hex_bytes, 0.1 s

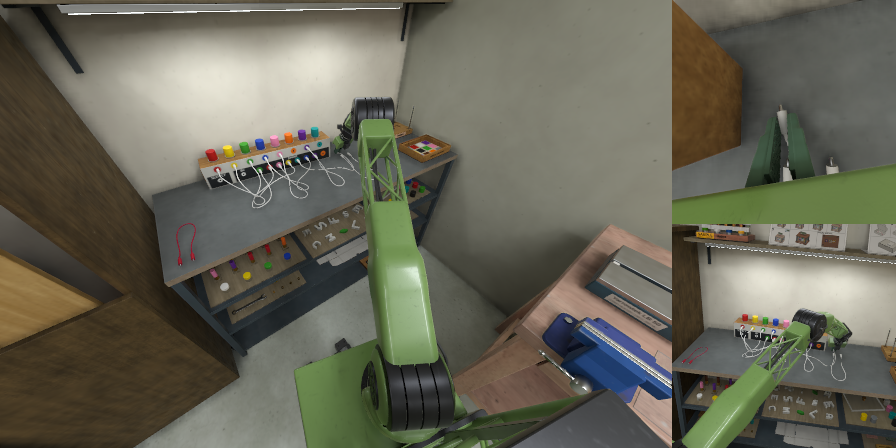R 1 644 1253, -35 84 42, 76 0 65, 11. Base. Camera 648, 0 71 71, 100 0 0

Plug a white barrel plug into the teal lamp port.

8007EC7487F97EE822FFF800800800
